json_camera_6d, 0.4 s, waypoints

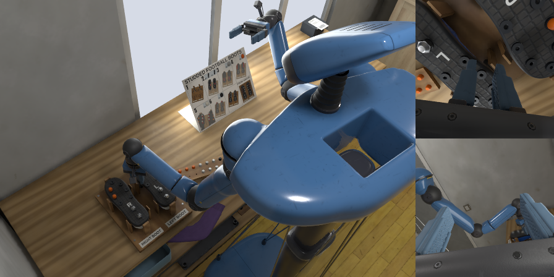R 136 -396 1512, -63 51 -59, -77 -34 54, 94. L -296 173 1646, -5 62 79, -99 -16 7, 25. Base. Camera 2388, 4 -61 -79
{"right": {"position": [0.136, -0.396, 1.512], "rotation": [-0.071, -0.793, -0.605, -0.773, -0.339, 0.535], "gripper": 0.094}, "left": {"position": [-0.296, 0.173, 1.646], "rotation": [-0.164, 0.771, -0.615, -0.985, -0.157, 0.065], "gripper": 0.025}, "base": [0.000, 0.000, 0.000]}

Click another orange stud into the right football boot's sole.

{"right": {"position": [0.136, -0.396, 1.512], "rotation": [-0.071, -0.793, -0.605, -0.773, -0.340, 0.536], "gripper": 0.094}, "left": {"position": [-0.172, 0.130, 1.706], "rotation": [-0.146, 0.775, -0.615, -0.989, -0.137, 0.062], "gripper": 0.025}, "base": [0.000, 0.000, 0.000]}
